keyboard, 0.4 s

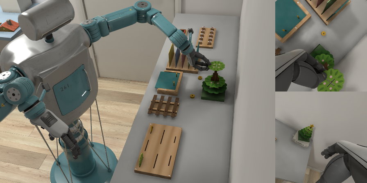R -295 742 613, 0 100 0, 81 0 -59, 96, tips 15 -12 123, 21 106 124, 4 106 125. L 286 938 1248, 93 30 -22, 26 -95 -18, 0, tips 19 -51 120, 23 -62 128, 5 -61 126. Base. Camera 1133, -6 66 75, 100 8 0

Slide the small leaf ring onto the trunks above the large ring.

-
